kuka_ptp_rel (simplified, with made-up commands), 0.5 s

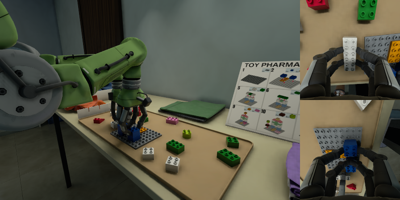R joints -22 -13 22 98 139 132 -27, 381 -40 811, 0 13 -99, -100 -5 -1, 24, tips 18 -19 145, 18 22 145, -18 4 145, -18 -5 145. L joints -16 -26 61 58 37 -113 139, 424 98 787, 0 0 -100, -7 -100 -1, 24, tips 18 19 145, 18 -21 146, -18 -20 146, -18 20 145. Torso joints 742. Base. Camera 118 -455 1031, 63 74 -24, 75 -66 -3

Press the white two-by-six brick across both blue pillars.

R: PTP_REL {A1 -0.04, A2 -0.53, A3 0.99, A4 0.63, A5 -1.12, A6 1.73, A7 -0.97}
R: GRIP(20.3)
R: SET_thumb({thumb_x -0.8, thumb_y -31.7, thumb_z 16.6})
R: SET_index({index_x 4.0, index_y 46.2, index_z 28.9})
R: SET_middle({middle_x 0.0, middle_y 41.4, middle_z 34.3})
R: SET_ring({ring_x 0.0, ring_y -41.2, ring_z 34.2})
L: PTP_REL {A1 -0.10, A2 -0.29, A3 0.60, A4 0.15, A5 0.29, A6 -0.60, A7 0.41}
L: GRIP(9.7)
